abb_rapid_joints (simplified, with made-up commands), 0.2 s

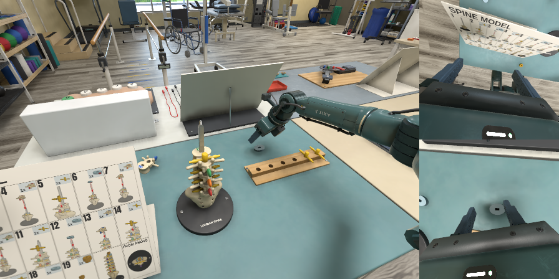R joints 76 54 -87 66 -89 52 -11, 626 -390 70, 43 16 -89, 35 -94 0, 62. L joints 148 60 -117 108 -57 106 -135, 361 299 380, 0 0 -100, 0 -100 0, 110. Torso joints 324. Base. Head -18 38. Camera 111 -27 525, 75 -24 -62, -31 -95 0
T_ROB_R: MoveAbsJ [76.2,53.6,-87.2,65.6,-88.9,51.9,-10.7], v10, fine, tool0;
T_ROB_R: g_MoveTo 61.8;
T_ROB_L: MoveAbsJ [147.7,60.4,-116.8,107.7,-57.1,105.6,-134.7], v10, fine, tool0;
T_ROB_L: g_MoveTo 110.0;
Set_torso [324.1];
Set_base [0.0,0.0,0.0];
Set_head [-18.1,38.0];

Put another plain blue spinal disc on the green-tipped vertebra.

T_ROB_R: MoveAbsJ [75.3,52.2,-88.4,62.6,-91.0,51.4,-5.7], v150, fine, tool0;
Set_base [-0.3,0.1,0.0];
